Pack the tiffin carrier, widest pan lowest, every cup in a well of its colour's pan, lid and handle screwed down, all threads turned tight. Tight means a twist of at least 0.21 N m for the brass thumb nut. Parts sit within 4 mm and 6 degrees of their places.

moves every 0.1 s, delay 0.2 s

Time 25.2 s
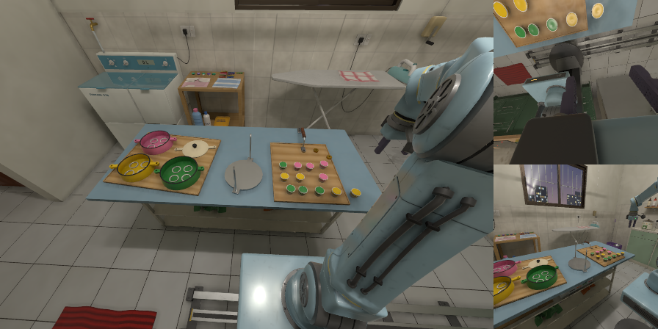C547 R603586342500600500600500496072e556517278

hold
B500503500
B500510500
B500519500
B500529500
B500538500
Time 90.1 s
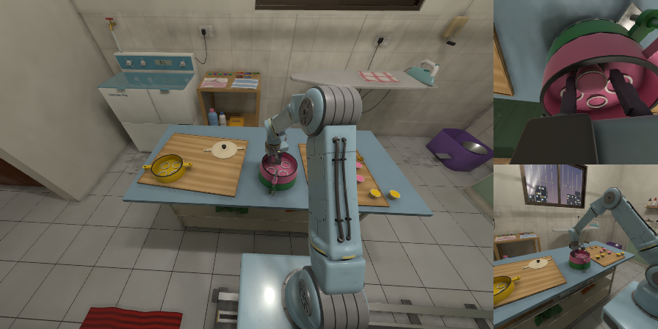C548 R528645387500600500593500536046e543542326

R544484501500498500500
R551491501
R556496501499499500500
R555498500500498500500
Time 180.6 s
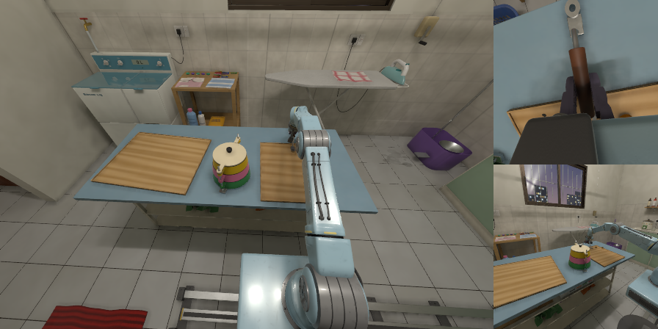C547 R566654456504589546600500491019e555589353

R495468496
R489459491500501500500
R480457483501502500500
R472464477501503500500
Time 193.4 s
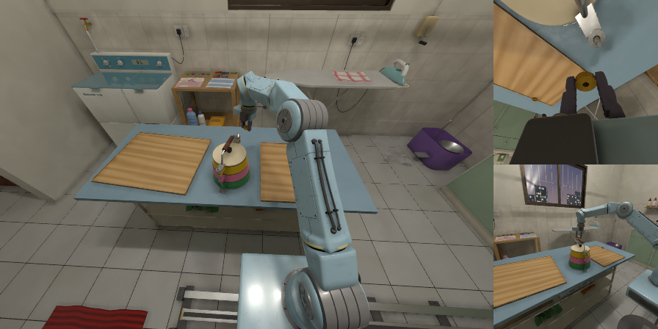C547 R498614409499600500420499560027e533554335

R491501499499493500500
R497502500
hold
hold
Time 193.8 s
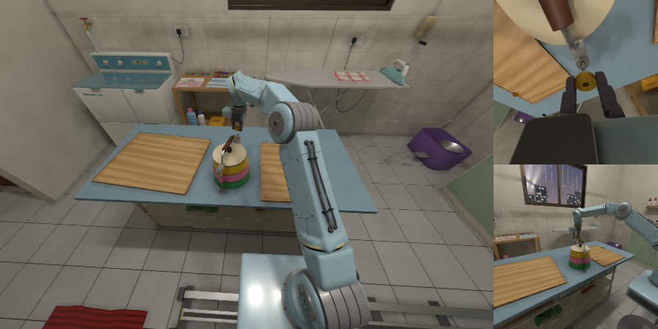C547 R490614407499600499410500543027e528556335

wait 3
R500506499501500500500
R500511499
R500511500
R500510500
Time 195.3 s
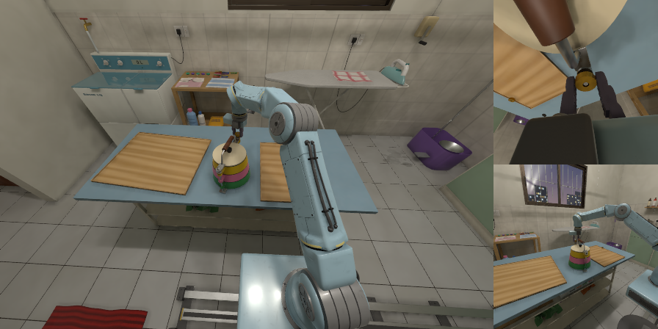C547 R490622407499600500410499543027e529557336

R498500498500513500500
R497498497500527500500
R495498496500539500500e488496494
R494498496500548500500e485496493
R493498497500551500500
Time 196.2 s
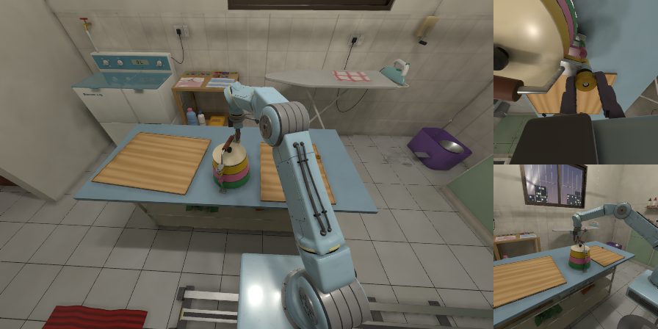C547 R487622405499600500492500600027e522555333

R493498503500554500500
R494498504500554500500
R495498505500554500500
R496498506500555500500
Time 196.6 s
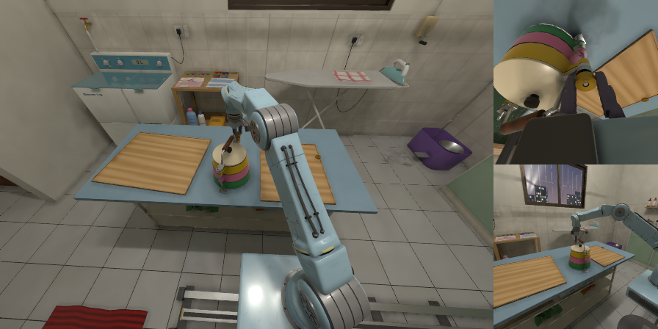C547 R485622406499600499567501574027e516557332

R498498506500555500500
R499498506500555500500
R500498506500555500500
R501498506500555500500
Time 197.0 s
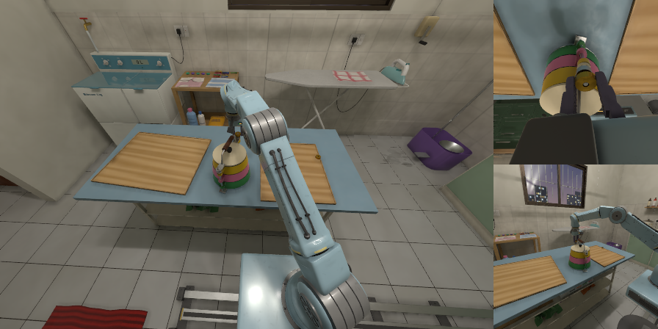C548 R484622408499600499600501501027e511560332

R503498505500555500500
R504498504500555500500
R505498503500555500500
R505498502500555500500
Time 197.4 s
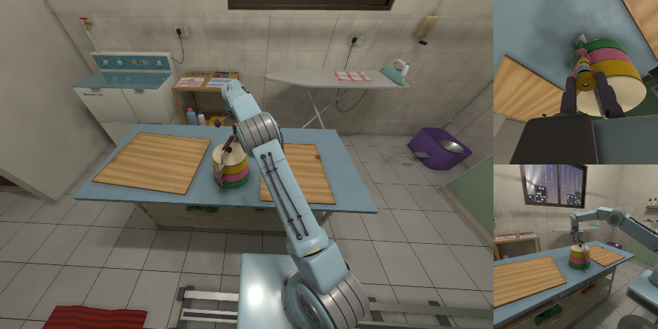C548 R485622411499600500569501428027e508564333

R505498501500555500500
R505499499499554500500
R505499498499553500500
R504498497500548500500e488502496
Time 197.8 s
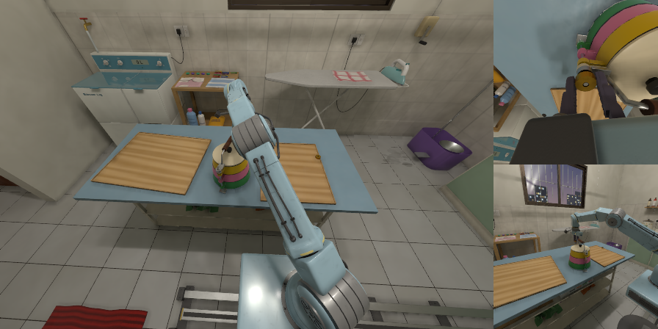C547 R487622412499600500494500400027e504565332

R503498497500538500500
R501498498500522500500
R500498499500509500500
hold
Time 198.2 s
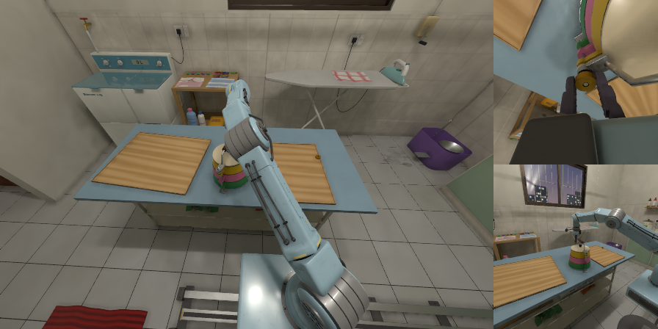C548 R489623411499600500435500424027e500567331

hold
R500500500500500500500
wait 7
R500500500500500500510
R500500500500500500505
hold
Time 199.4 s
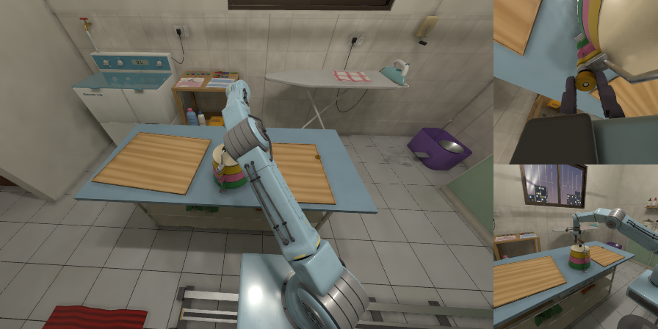C547 R489623411499600500432500427027e500567331

hold
R500500500500498500500
R499500501500487500500
R497499503500474500500
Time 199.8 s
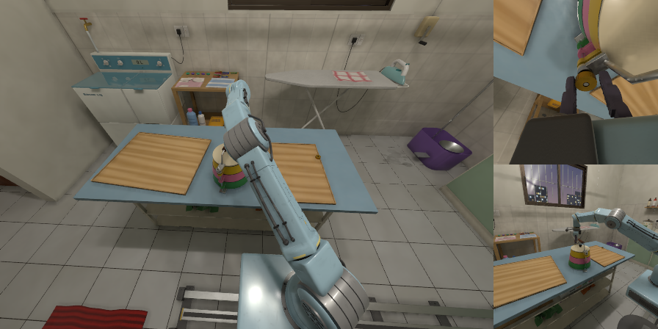C547 R489623411499600500432500427032e500567331

R495499504500461500500
R494500503500451500500
R493500501500447500500
R492500500499445500500
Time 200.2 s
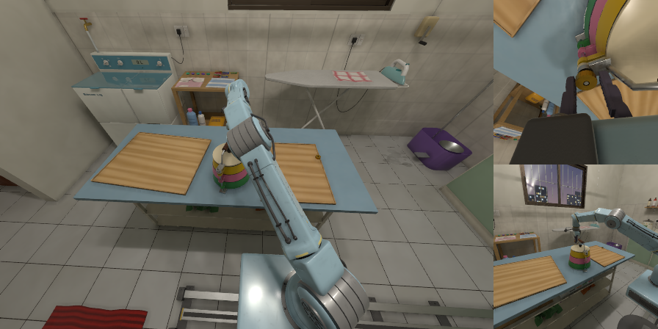C547 R488622412499600500463500407032e502567332

R493500499499445500500
R494500497500446500500
R494500495500445500500
R494500494500445500500
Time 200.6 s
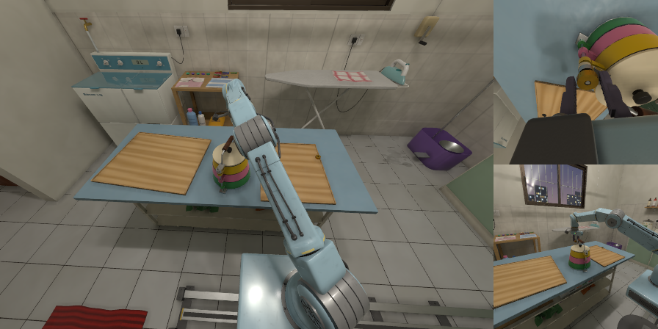C547 R485623412499600499542500409032e506567334

R496500493500445500500
R498499492500445500500
R500499492500446500500
R501501493500446500500
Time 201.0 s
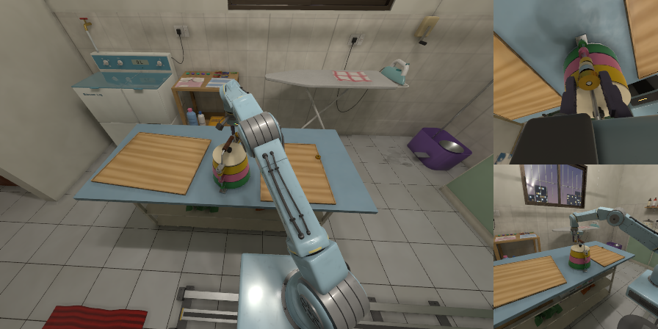C547 R483623410500600499595500470032e509563333

R502500493500446501500
R503500493500445501500
R505499494500446500500
R507499495500445500500
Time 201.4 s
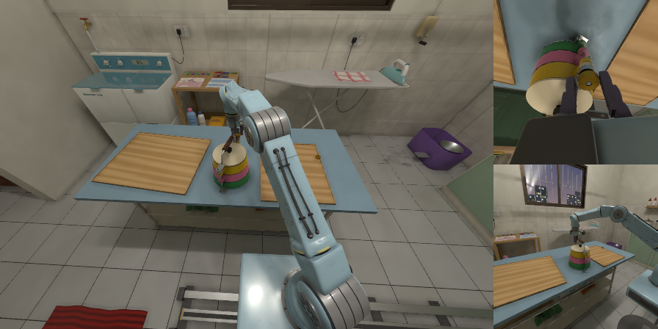C547 R483623407499600499587501549032e513558332

R507500497500446500500
R507500499500446500500
R507500500500447500500
R508500502500447501500
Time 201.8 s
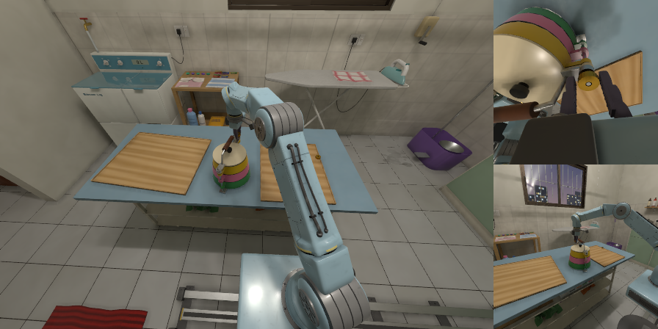C547 R486622404500600499523501597032e520555332

R507500503500448501500
R506501504500449500500
R504500504500454500500
R502499504500462500500
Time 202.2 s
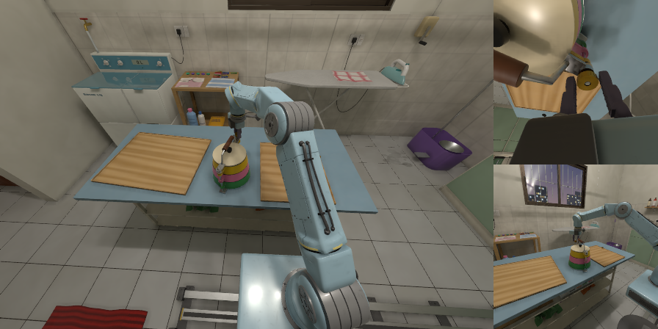C547 R489622405499600499447500585032e526555334

R500500504500476500500
R500501502500491500487
hold
hold
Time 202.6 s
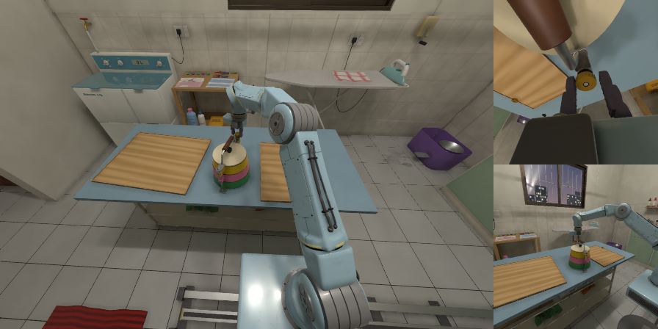C547 R490622407500600500410500544032e529557336

hold
hold
hold
R499501499500514500490
R498501499499529500500
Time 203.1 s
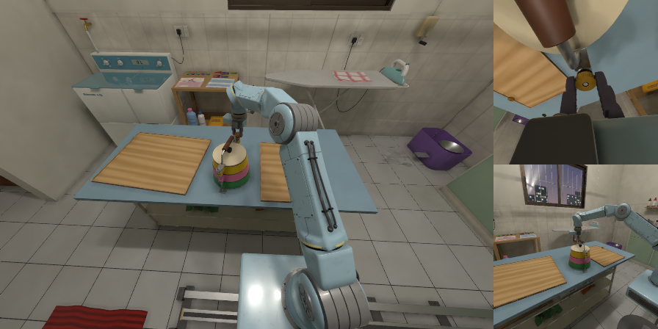C547 R490622407500600500409500542027e529557336

R497501498499541500500
R496501498500548500500
R495501498500551500500e485496493
R495501499500552500500e484498494
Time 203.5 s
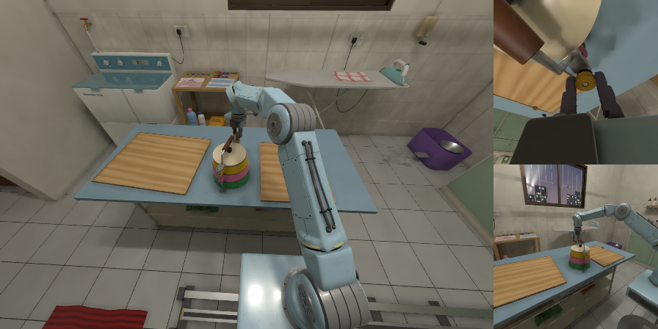C547 R489622406499600499431500573027e527556336

R494501500500552499500
R494501501500552499500
R495501502500553499500
R495501503500554500500
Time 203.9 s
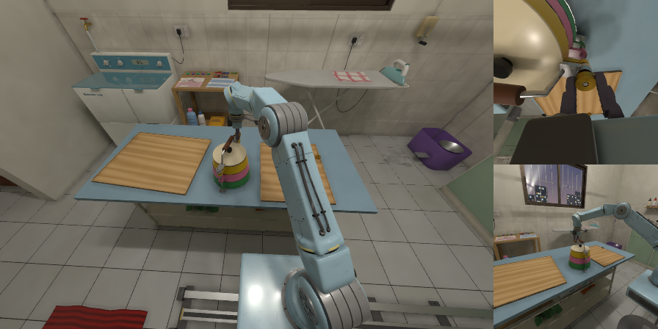C547 R487622405499600499502501600027e521555333

R496501504500555500500
R496501504500555499500
R497501505499555499500
R498501505499555500500
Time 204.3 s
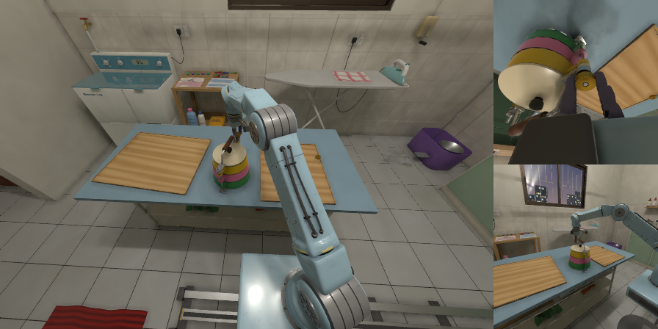C547 R484622407499600500574501568027e515557332

R499501506500555500500
R500501506500555500500
R502501505500555500500
R502501505500554500500
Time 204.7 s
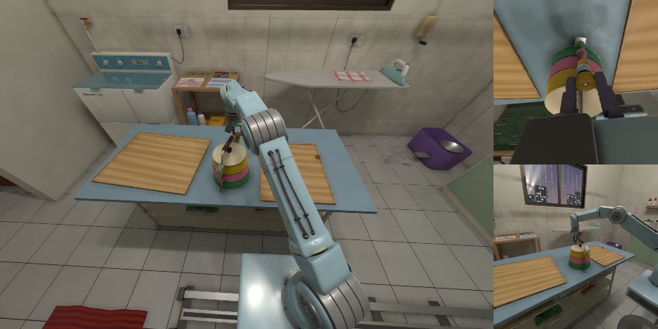C547 R484622409499600500600501492027e510561333

R503501504500555500500
R504501503500554500500
R504501502500554500500
R505501501500555500500
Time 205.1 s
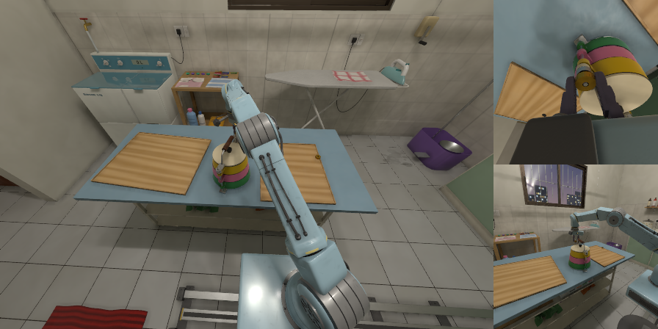C547 R485622412500600500561500421027e507565333

R505501500500554500500
R505501499500554500500
R503501499500547500500
R502501499500539500500
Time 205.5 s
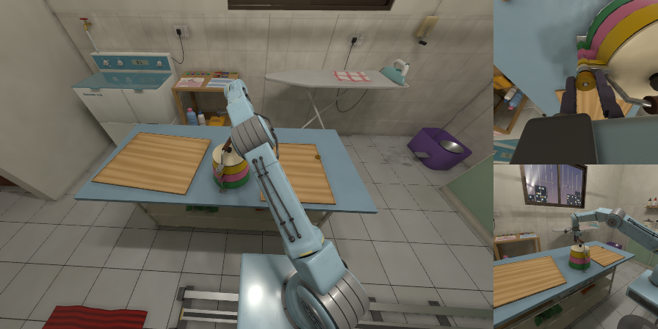C547 R488623412500600500484500401027e504566332

R501501500500524500500
R500501501500510500500
hold
hold
